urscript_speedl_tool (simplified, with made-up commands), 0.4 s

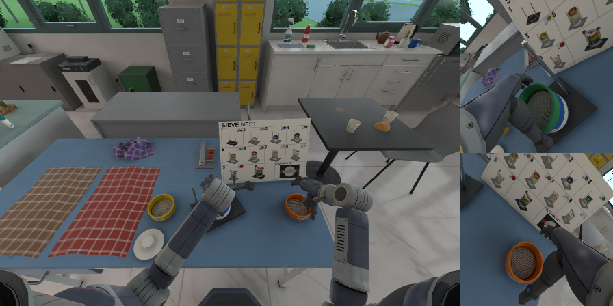R 289 612 342, 0 100 0, -21 0 98, 96, tips 15 -28 114, 21 121 114, 4 122 115, -13 123 112, -29 119 91. L -47 593 345, 0 100 0, 27 0 -96, 96, tips 14 24 116, 21 -118 116, 4 -119 117, -13 -118 115, -27 -113 96. Base. Head 0 45. Camera 1495, 0 71 71, 100 0 0

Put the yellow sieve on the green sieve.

right: speedl(in_tool([0.000, 0.000, 0.000, 0.00, 0.00, 0.00]), a=5)
right: rq_move(0)
right: set_thumb([0.000, 0.000, 0.000])
right: set_index([0.000, 0.000, 0.000])
right: set_middle([0.000, 0.000, 0.000])
right: set_ring([0.000, 0.000, 0.000])
right: set_little([0.000, 0.000, 0.000])
left: speedl(in_tool([0.001, 0.000, -0.010, 0.00, 0.00, 0.00]), a=5)
left: rq_move(0)
left: set_thumb([0.005, 0.002, -0.001])
left: set_index([0.000, 0.000, 0.000])
left: set_middle([0.000, 0.000, 0.000])
left: set_ring([0.000, 0.000, 0.000])
left: set_little([-0.003, -0.007, -0.008])
set_base([0.000, 0.000, 0.000])
set_head([0.00, 0.00])
